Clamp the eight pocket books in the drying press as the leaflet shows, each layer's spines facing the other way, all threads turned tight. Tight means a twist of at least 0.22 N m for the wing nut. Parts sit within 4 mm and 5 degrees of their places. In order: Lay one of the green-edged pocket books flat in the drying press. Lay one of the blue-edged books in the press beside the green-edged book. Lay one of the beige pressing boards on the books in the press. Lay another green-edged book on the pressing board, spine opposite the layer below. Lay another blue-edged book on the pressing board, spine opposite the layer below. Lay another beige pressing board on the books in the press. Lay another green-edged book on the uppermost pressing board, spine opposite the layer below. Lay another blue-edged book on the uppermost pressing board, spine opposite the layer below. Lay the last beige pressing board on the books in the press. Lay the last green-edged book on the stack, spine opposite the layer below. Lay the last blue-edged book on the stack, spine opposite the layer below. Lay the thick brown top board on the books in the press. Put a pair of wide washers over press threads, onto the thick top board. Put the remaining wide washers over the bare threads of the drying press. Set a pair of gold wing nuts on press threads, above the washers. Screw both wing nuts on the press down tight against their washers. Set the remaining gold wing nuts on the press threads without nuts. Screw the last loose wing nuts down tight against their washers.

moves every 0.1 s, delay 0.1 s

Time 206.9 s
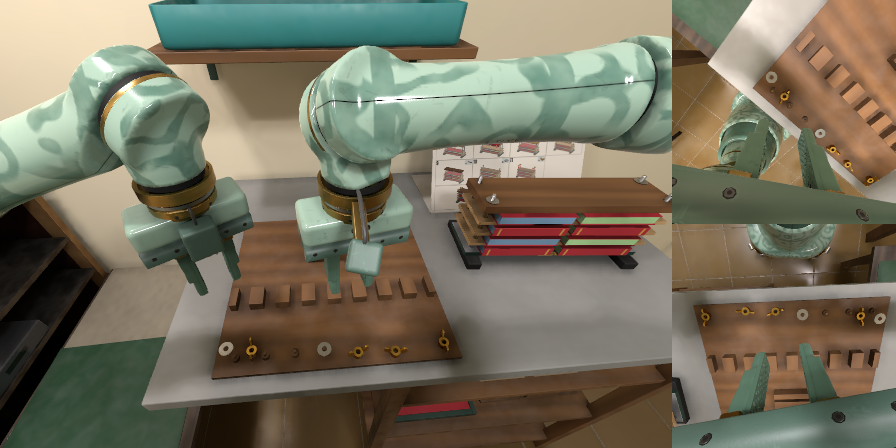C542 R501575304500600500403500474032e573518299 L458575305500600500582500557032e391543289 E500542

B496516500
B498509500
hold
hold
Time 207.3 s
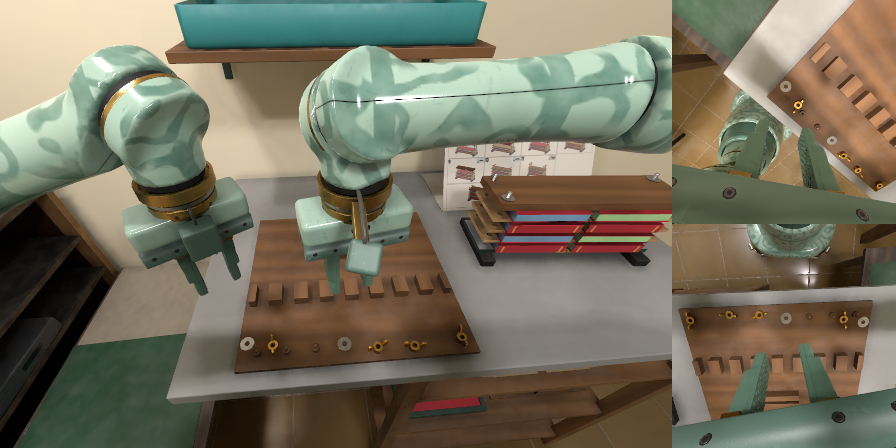C542 R501575304501600500403500474032e573518299 L458575305500600500582500557032e391543289 E500542

hold
hold
hold
hold
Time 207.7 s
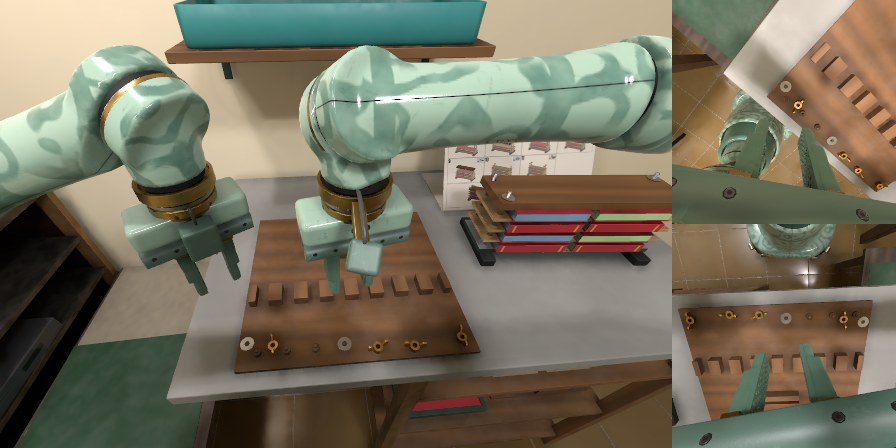C542 R501575304500600500403500474032e572518299 L458575305500600500582500557032e391543289 E500542

hold
R500508500 L500509500
R499520500 L499521500
R499538501 L499538501
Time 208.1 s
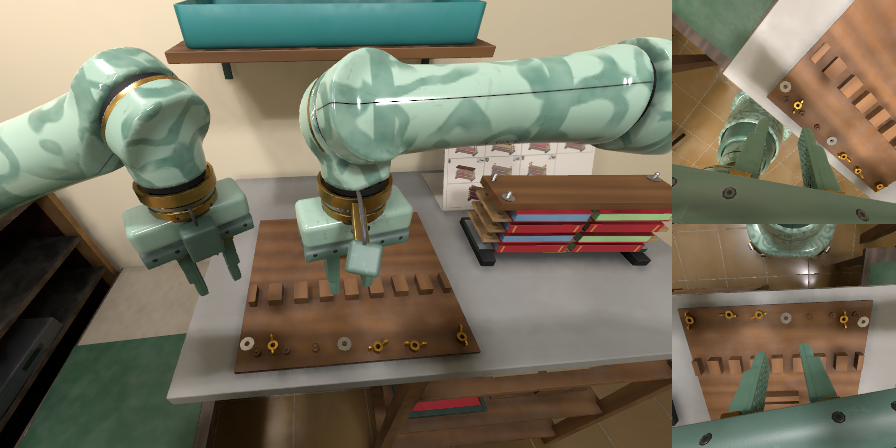C542 R501577304500600500403500474032e572519299 L458577305500600500582500557032e391544289 E500542

R499552502 L499553502
R499559502500500501500e500545506 L499561502
R499557502e500546504 L498559502
R500544501 L499544501
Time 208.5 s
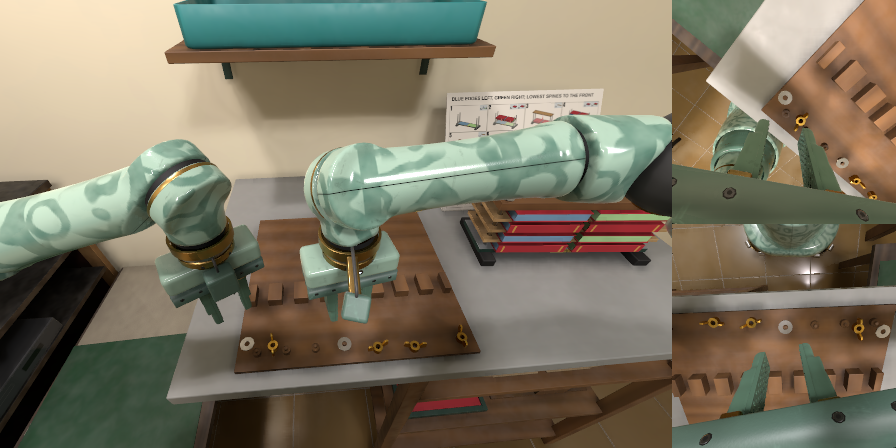C542 R501600305500600499403500474032e572538302 L458601306500600500582500557032e389560285 E500542

R499527500 L499527501
R500512500 L500513500
R500504500 L500504499
R500500500
